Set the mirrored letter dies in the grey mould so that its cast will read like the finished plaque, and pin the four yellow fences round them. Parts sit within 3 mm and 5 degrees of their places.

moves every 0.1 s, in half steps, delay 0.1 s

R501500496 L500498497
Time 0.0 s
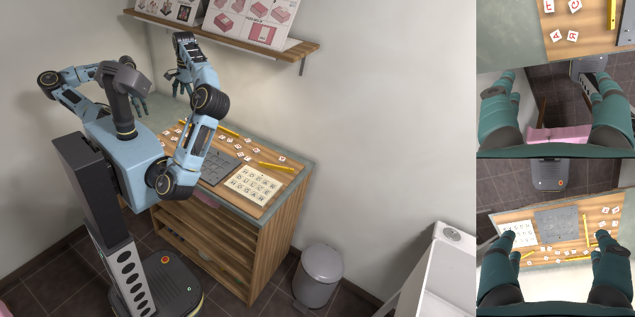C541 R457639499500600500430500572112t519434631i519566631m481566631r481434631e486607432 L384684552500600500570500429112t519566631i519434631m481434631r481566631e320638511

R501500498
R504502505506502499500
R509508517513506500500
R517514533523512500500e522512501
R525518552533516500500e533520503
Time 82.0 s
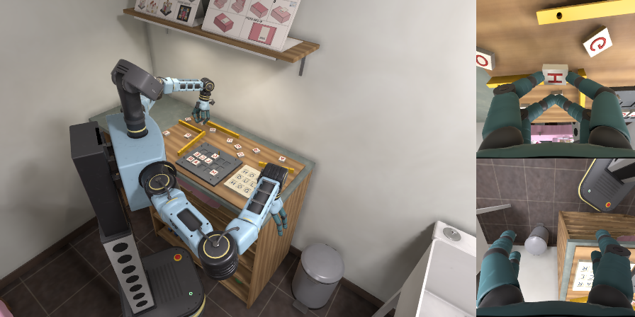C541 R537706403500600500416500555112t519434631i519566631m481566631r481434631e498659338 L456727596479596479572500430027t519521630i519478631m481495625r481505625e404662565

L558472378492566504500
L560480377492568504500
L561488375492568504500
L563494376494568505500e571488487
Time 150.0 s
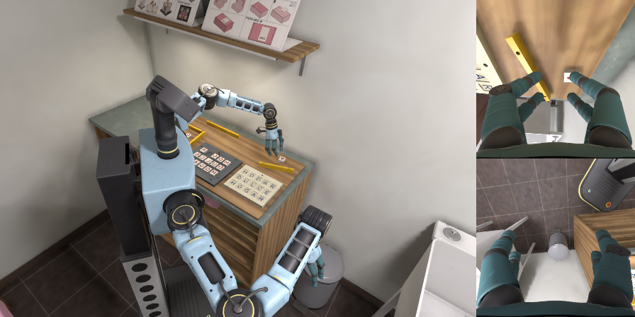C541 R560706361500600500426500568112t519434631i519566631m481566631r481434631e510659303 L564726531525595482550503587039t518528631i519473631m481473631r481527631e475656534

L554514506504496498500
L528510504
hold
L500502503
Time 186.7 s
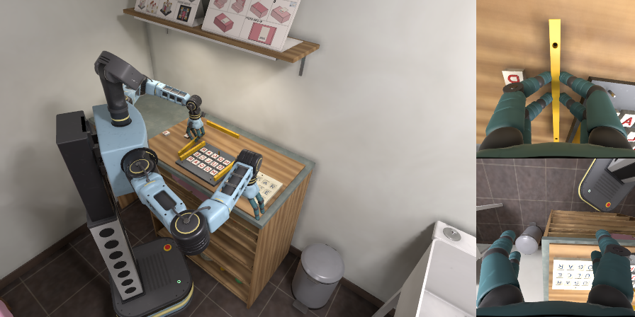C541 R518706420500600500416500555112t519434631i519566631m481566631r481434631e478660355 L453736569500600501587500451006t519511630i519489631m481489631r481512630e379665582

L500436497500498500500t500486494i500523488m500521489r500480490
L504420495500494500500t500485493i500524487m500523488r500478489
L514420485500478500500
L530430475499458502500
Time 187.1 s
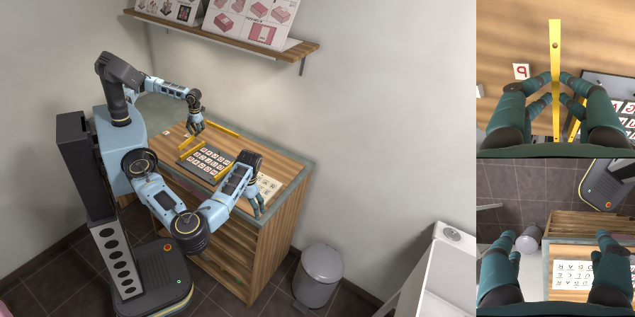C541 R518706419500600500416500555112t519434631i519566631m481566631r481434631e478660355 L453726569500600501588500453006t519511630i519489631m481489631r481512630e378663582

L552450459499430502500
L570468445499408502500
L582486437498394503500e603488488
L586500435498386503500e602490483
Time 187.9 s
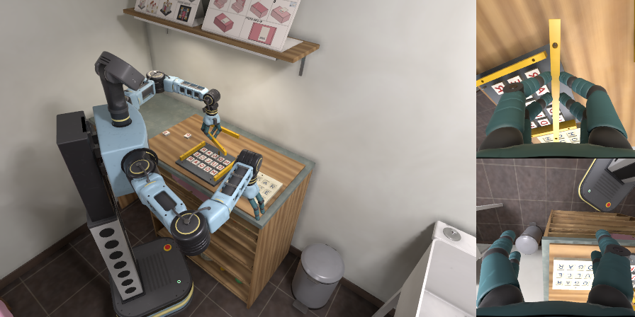C541 R518706419500600500416500555112t519434631i519566631m481566631r481434631e478660355 L478720551498600498581503558006t519511630i519489631m481489631r481512630e405660578

L531534479500452497500
L516530489500474497500
L502520497
hold
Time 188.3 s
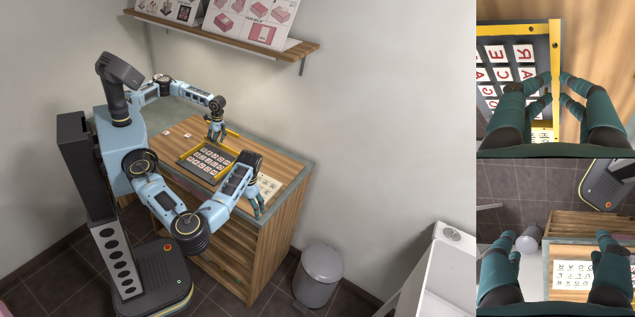C541 R518706419500600500416500555112t519434631i519566631m481566631r481434631e478660355 L484726547499600497562503579006t519511630i519489631m481489631r481512630e412662575

L497502500
hold
L499498502500500500500
hold
L497498500
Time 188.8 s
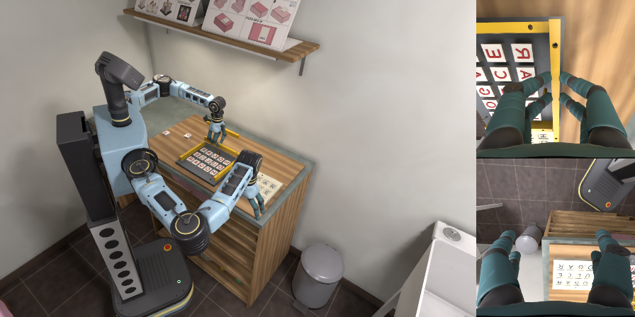C541 R518706419500600500416500555112t519434631i519566631m481566631r481434631e478660355 L484727547499600497561503579006t519511630i519489631m481489631r481512630e412663575

L497500500
L496504499
L496508499
L495512496
L495514496
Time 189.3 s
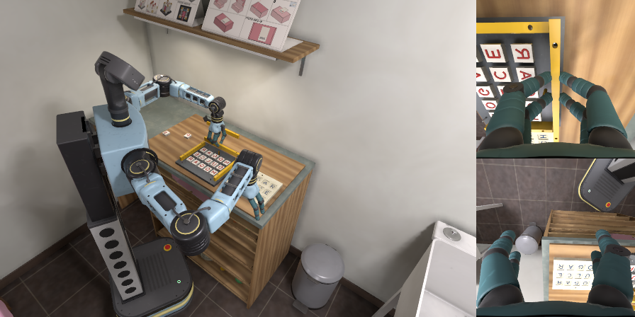C541 R518706419500600500416500555112t519434631i519566631m481566631r481434631e478660355 L484728547499600497561503579006t519511630i519489631m481489631r481512630e412663575

L495514496
L496512499
L497512500
L497514500
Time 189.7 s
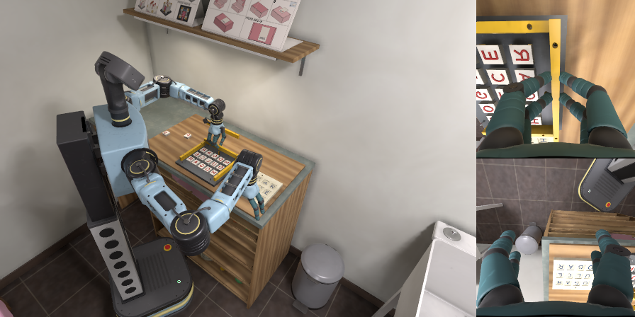C541 R518706419500600500416500555112t519434631i519566631m481566631r481434631e478660355 L483730547499600497561503579006t519511630i519489631m481489631r481512630e412664575

L498514499
L497514500
L497510500
L497508500
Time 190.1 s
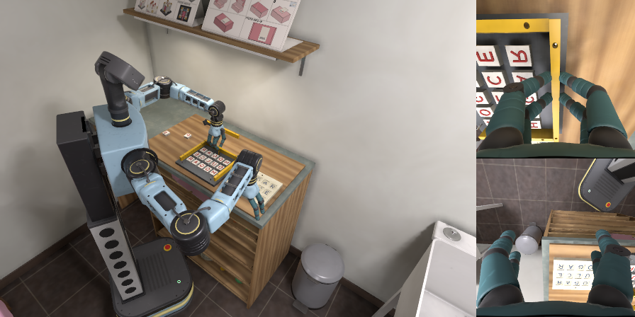C541 R518706419500600500416500555112t519434631i519566631m481566631r481434631e478660355 L483733547499600497561503579006t519511630i519489631m481489631r481512630e413665574

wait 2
Lt500489495i500519490m500517491r500484492
Lt500496499i500507498m500506498r500494498
Lt500501500i500499500m500499500r500501500
Lt500503500i500497500m500497500r500503500
Lt500504500i500496500m500496500r500504500
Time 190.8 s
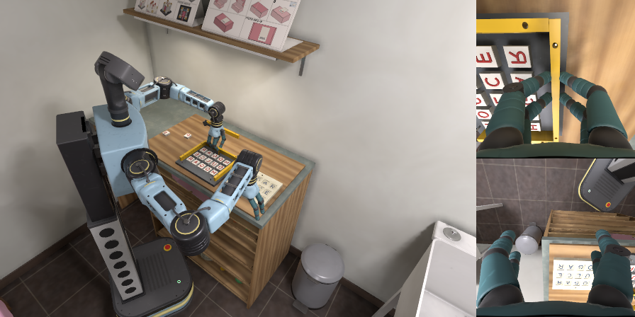C541 R518706419500600500416500555112t519434631i519566631m481566631r481434631e478660355 L483734547499600497561503579008t519512631i519488631m481488631r481512630e413666574

hold
Li500497500m500497500
Lt500502500
Lm500498500r500501500
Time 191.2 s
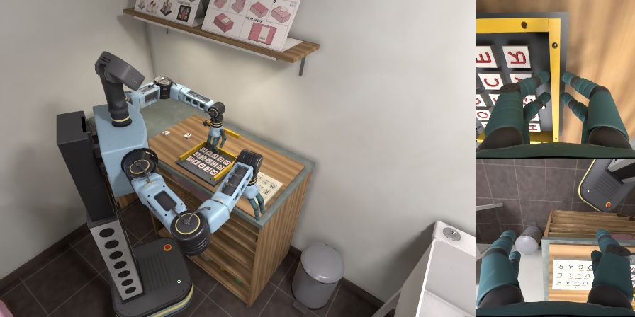C541 R518706419500600500416500555112t519434631i519566631m481566631r481434631e478660355 L483734547499600497561503579016t519516631i519483631m481484631r481516630e413666574

Lt500502500i500499500
hold
Lr500501501
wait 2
L497484500
L497470500
L499454504
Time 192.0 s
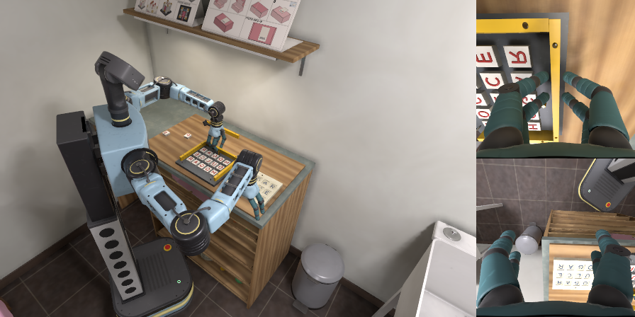C541 R518706419500600500416500555112t519434631i519566631m481566631r481434631e478660355 L483732547499600497561503579019t519518631i519482631m481483631r481518631e412665575

L497446513
L496452538
L496464568
L495480605501498498500
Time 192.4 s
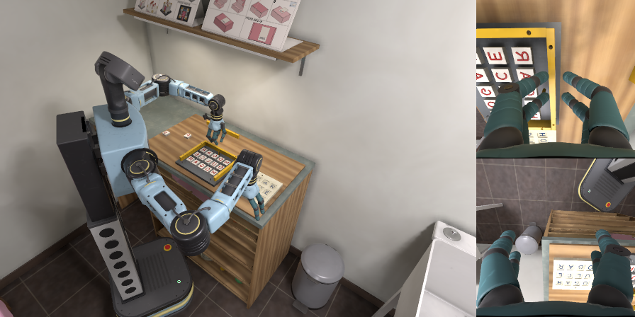C541 R518706419500600500416500555112t519434631i519566631m481566631r481434631e478660355 L483725550499600497561502579019t519518631i519482631m481483631r481518631e411662575

L493492631503498500500e475490509
L493500646503496500500
L492504651
L494510652504496498500
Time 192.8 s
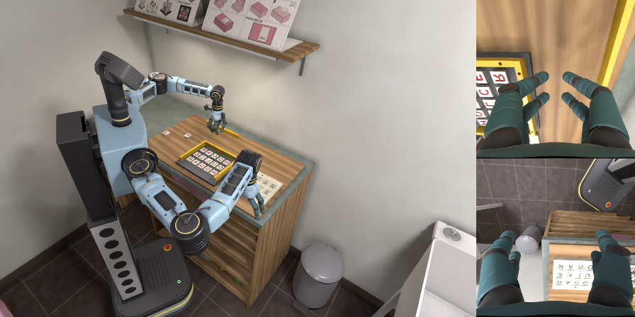C541 R518706419500600500416500555112t519434631i519566631m481566631r481434631e478660355 L483723573500600498560502580019t519518631i519482631m481483631r481518631e407661577

L492514648
L493514631
L493514608506498499500
L495512569
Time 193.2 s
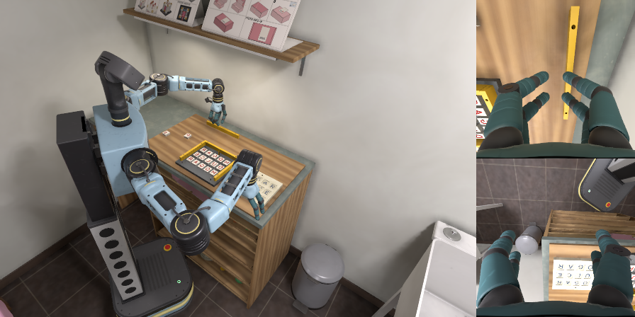C541 R518706420500600500416500555112t519434631i519566631m481566631r481434631e478660355 L482725597500600498559501581019t519518631i519482631m481483631r481518631e408663577

L496510538
L499506514
hold
hold
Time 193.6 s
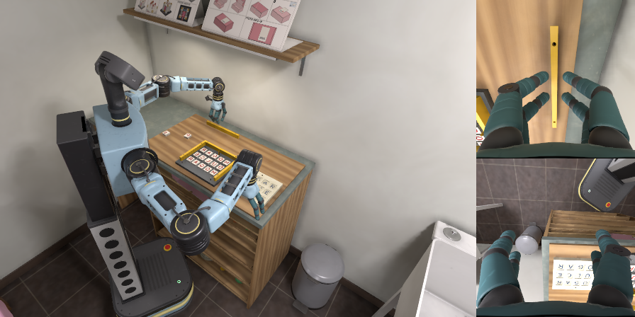C541 R518706419500600500416500555112t519434631i519566631m481566631r481434631e478660355 L482727604500600500559500581019t519518631i519482631m481483631r481518631e410664576

L498500499500500500500
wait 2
L496514495t500502500i500498500m500498500r500502500
L496530492
L496542492
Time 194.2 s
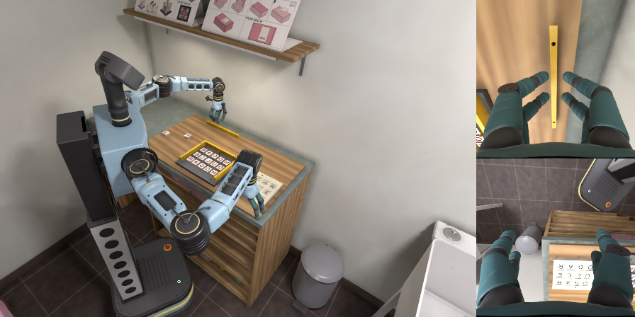C541 R518706419500600500416500555112t519434631i519566631m481566631r481434631e478660355 L482728604500600500559500581020t519518631i519482631m481482631r481518631e411664575

L496544495
L497536498
L498526499
L498512499
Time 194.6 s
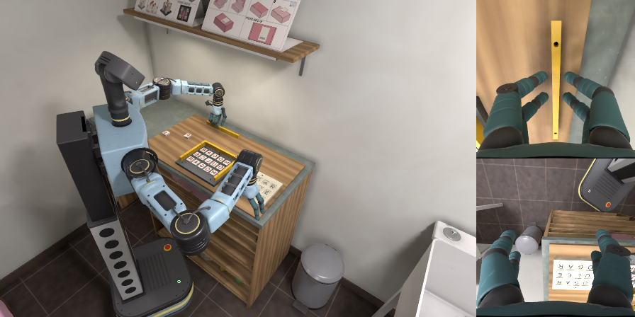C541 R518706419500600500416500555112t519434631i519566631m481566631r481434631e478660355 L481735603500600500559500581023t519520631i519481631m481481631r481520631e411667575

hold
hold
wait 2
Lt500496500i500505500m500505500r500494500
hold
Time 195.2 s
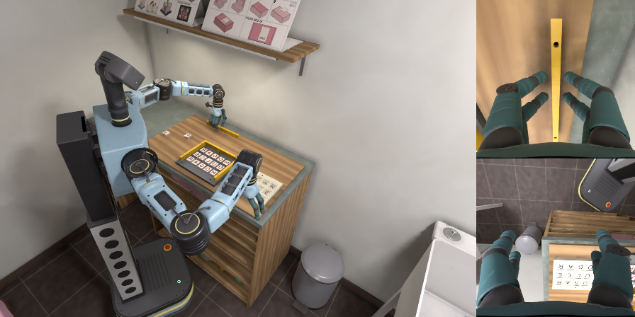C541 R518706419500600500416500555112t519434631i519566631m481566631r481434631e478660355 L482737603500600500559500581023t519520631i519481631m481481631r481520631e411668575

Lt500496500i500505500m500505500r500494500
Lt500496501i500506500m500505500r500494500
Lt500496501i500505500m500505500
Lt500495500
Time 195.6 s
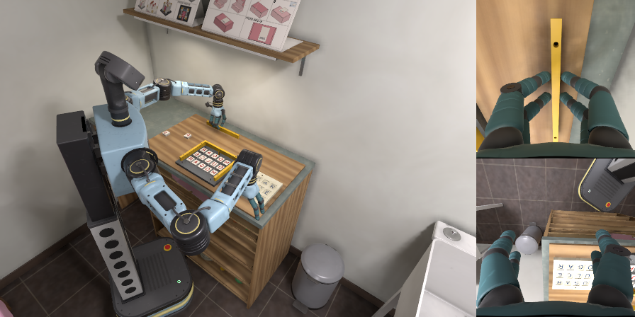C541 R518706419500600500416500555112t519434631i519566631m481566631r481434631e478660355 L482737603500600500559500581013t519515631i519486631m481486631r481514632e411668575

Lt500498499i500504499m500504499r500495498
Lt500494496i500511495m500511495r500487494
L498498499t500491495i500517492m500517492r500482491
L497482498m500516492r500483492
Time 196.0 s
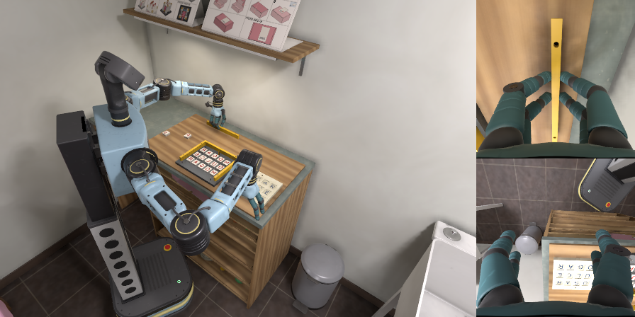C541 R518706419500600500416500555112t519434631i519566631m481566631r481434631e478660355 L482737603500600500559500581009t519513631i519488632m481488631r481512632e411668575

L496464495t500488495i500521489m500521489r500478489
L491440478t500485493i500525486m500525486r500474486
L486426459t500484492i500526485m500526485r500473484
L476424426
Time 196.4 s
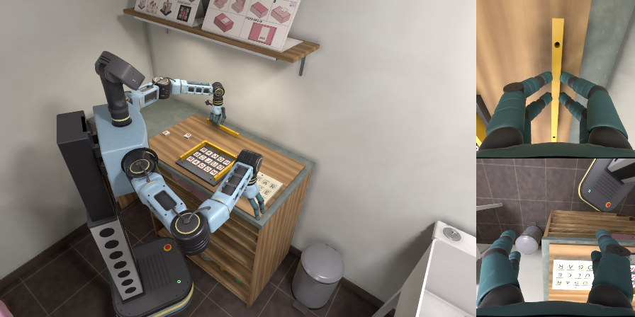C541 R518706420500600500416500555112t519434631i519566631m481566631r481434631e478660355 L481732602500600500559500581006t518512630i519489631m481489631r481511631e410666576

L468430397497500500500r500473484
L461444374i500527484m500527483r500472483
L459456363
L458468359496502502500e467484507
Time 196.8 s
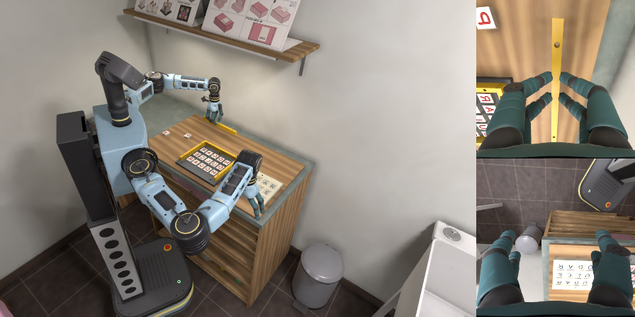C541 R518706419500600500416500555112t519434631i519566631m481566631r481434631e478660355 L477720587501600500559499581006t518511630i519489631m481489631r481511631e400661579

L457476356t500483492i500527483m500528483r500471482e479486504
L456486357i500528483e492490501
L454494356496502502500e500496500
L456502357e512496497
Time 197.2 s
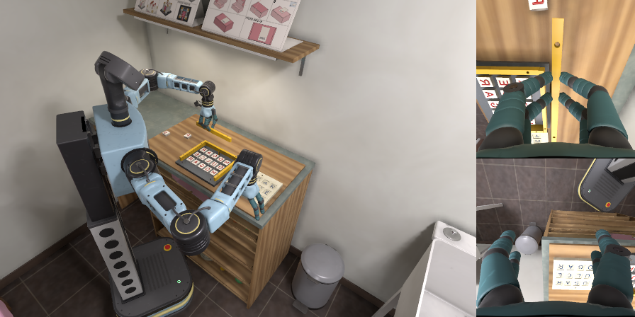C541 R518706419500600500416500555112t519434631i519566631m481566631r481434631e478660355 L470715563500600500559500581006t518511630i519490630m481489630r481511631e395659580

L457510356496502502500
L457518356496502502500
L457522356
L456528357
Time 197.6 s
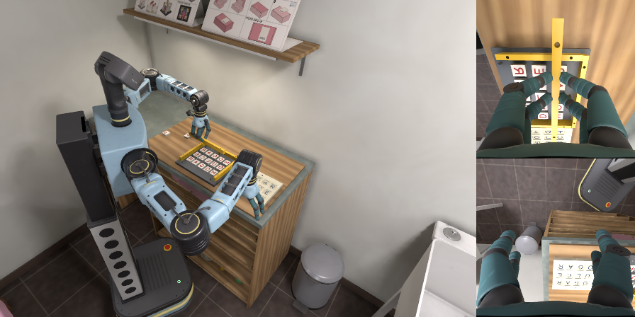C541 R518706419500600500416500555112t519434631i519566631m481566631r481434631e478660355 L463717538500600499560501580006t518511630i519490630m481489630r481511631e398658580

L457532363496502502500
L462534382
L469534406
L479530439
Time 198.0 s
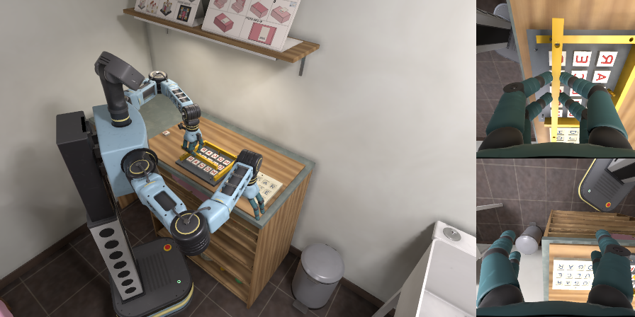C541 R518706419500600500416500555112t519434631i519566631m481566631r481434631e478660355 L456722515499600499561501580006t518511630i519490630m481489630r481511631e409660576

L487524467
L493516487
hold
hold
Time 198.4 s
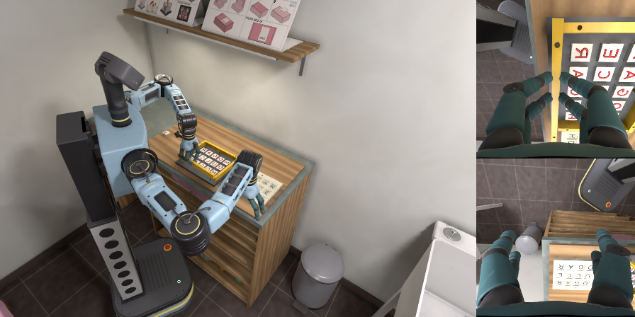C541 R518706419500600500416500555112t519434631i519566631m481566631r481434631e478660355 L454727507499600498561502579006t518511630i519490630m481489630r481511631e415662573

L497498500498500499500
hold
hold
L497500500498498499500
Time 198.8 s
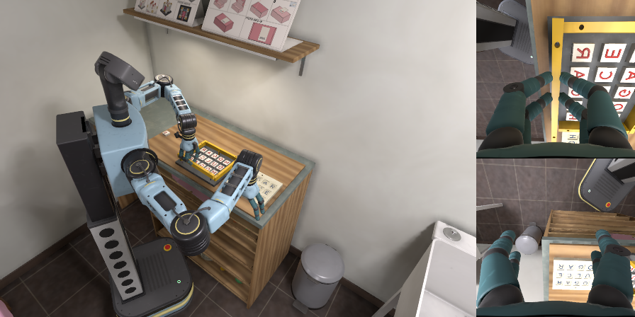C541 R518706419500600500416500555112t519434631i519566631m481566631r481434631e478660355 L454727507499600497561503579006t518511630i519490630m481489630r481511631e415663574

L497502500500496500500
L497506500500496500500t500484492m500529482
L497510500
L499512502
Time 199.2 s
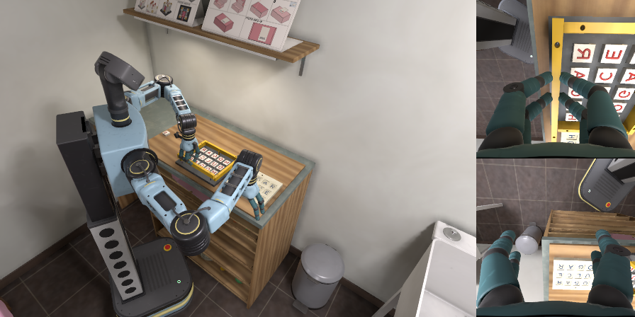C541 R518706419500600500416500555112t519434631i519566631m481566631r481434631e478660355 L454728507499600497559503581006t518511630i519490630m481489630r481511631e414663574

L500514503
L499514504
L499514502
L499512502
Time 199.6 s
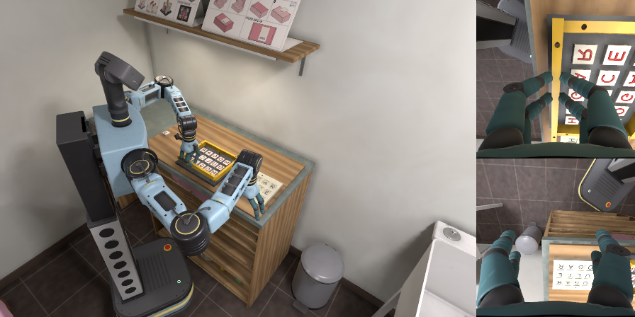C541 R518706419500600500416500555112t519434631i519566631m481566631r481434631e478660355 L454730507499600497559503581006t518511630i519490630m481489630r481511631e414664574

L497512500
L497514500
L497514500
L497512500
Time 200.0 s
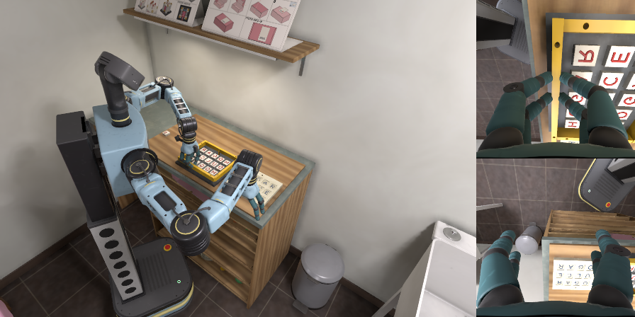C541 R518706419500600500416500555112t519434631i519566631m481566631r481434631e478660355 L454733507499600497559503581006t518511630i519490630m481489630r481511631e415666573

L497508500
L497504500
hold
hold
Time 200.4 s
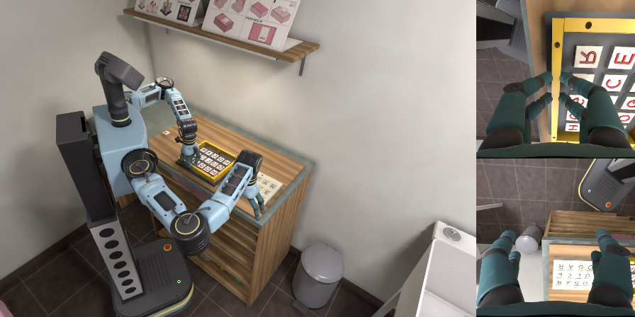C541 R518706419500600500416500555112t519434631i519566631m481566631r481434631e478660355 L454734507499600497559503581006t518512630i519489630m481489630r481511631e415666573

Lt500492497i500515493m500516492r500484492
Lt500501500i500501500m500501500r500501500
Lt500502500i500498500m500498500r500502500
Lt500504500i500496500m500496500r500504500
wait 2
Li500497500m500497500r500503500
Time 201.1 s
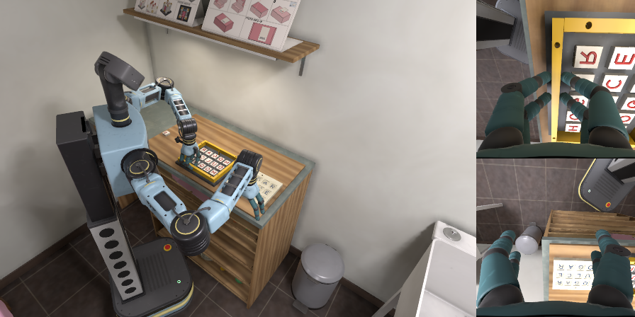C541 R518706419500600500416500555112t519434631i519566631m481566631r481434631e478660355 L454734507499600497559503581013t518515630i519486631m481485631r481514631e415666573

Lt500501501i500497500r500503500
Lt500501501
Lt500502501i500498500
Lm500499500
hold
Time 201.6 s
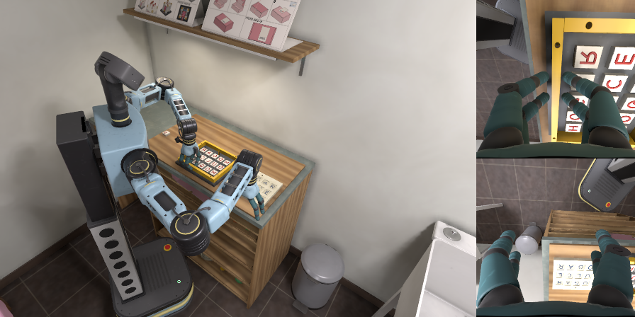C541 R518706419500600500416500555112t519434631i519566631m481566631r481434631e478660355 L454734507499600497559503581019t518518631i519482631m481483631r481518631e415666573

L497498500
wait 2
L497490500t500505500i500495500m500495500r500505500
L497478500
L497462498e502476501
L496452495
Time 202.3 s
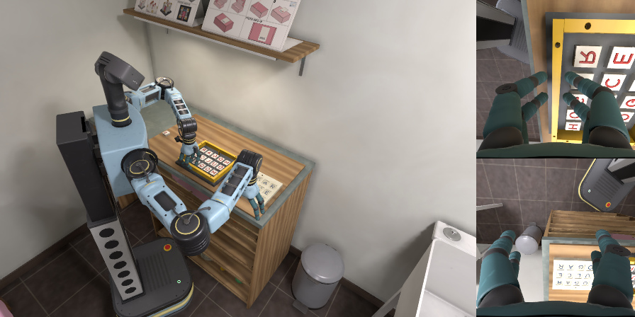C541 R518706419500600500416500555112t519434631i519566631m481566631r481434631e478660355 L454733507499600497559503581026t518521631i519479631m481479631r481521631e414665573

L491444478
L486440459
L479438433503500500500
L475434415
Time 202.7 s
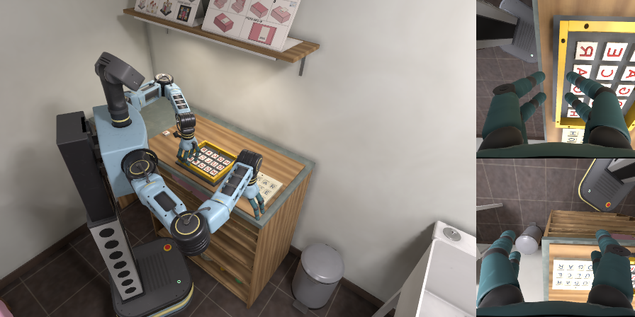C541 R518706419500600500416500555112t519434631i519566631m481566631r481434631e478660355 L453723504500600497559503581030t518523631i519477631m481477631r481523631e416661572

L472430405503500500500
L471428404503500500500
L474434416
L477442432
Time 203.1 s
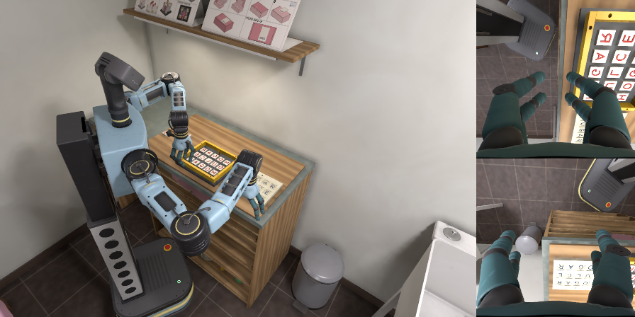C541 R518706419500600500416500555112t519434631i519566631m481566631r481434631e478660355 L449712489500600500559500581030t518523631i519477631m481477631r481523631e428654563

L483460457
L490476477
L495488491
L497494498500500500500
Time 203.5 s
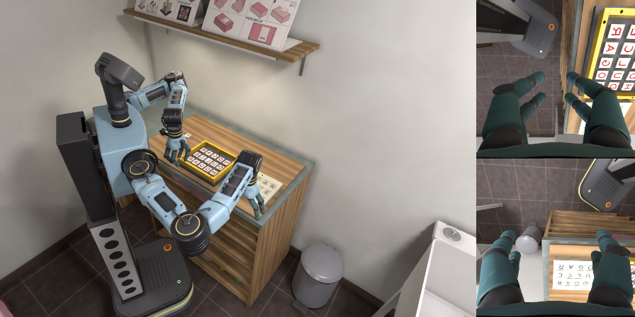C541 R518706419500600500416500555112t519434631i519566631m481566631r481434631e478660355 L446704480500600500559500581030t518523631i519477631m481477631r481523631e434649555

L497498500
hold
hold
hold
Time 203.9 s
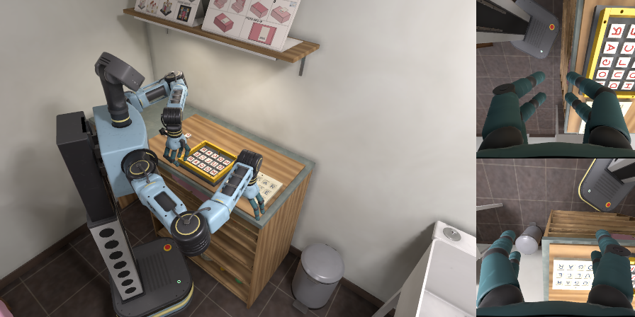C541 R518706419500600500416500555112t519434631i519566631m481566631r481434631e478660355 L446703479500600500559500581030t518523631i519477631m481477631r481523631e435649555

hold
hold
hold
hold
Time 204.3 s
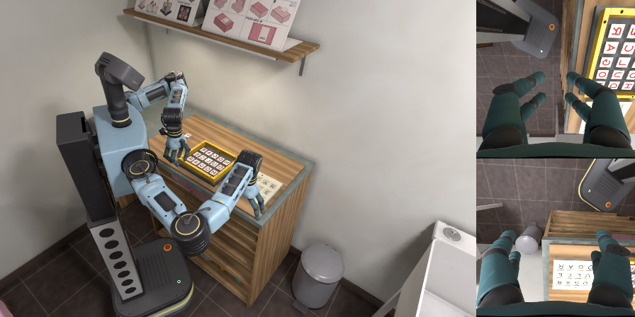C541 R518706419500600500416500555112t519434631i519566631m481566631r481434631e478660355 L446703479500600500559500581030t518523631i519477631m481477631r481523631e435649555

hold
hold
hold
hold
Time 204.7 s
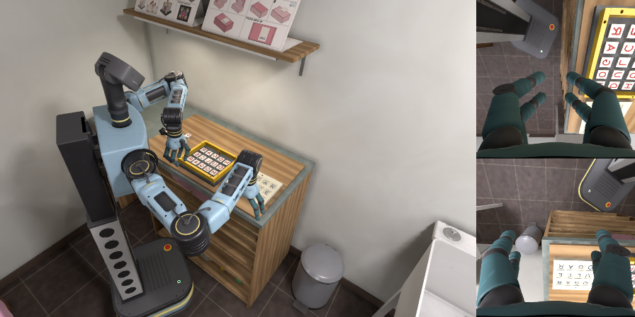C541 R518706419500600500416500555112t519434631i519566631m481566631r481434631e478660355 L446703479500600500559500581030t518523631i519477631m481477631r481523631e435649555

done
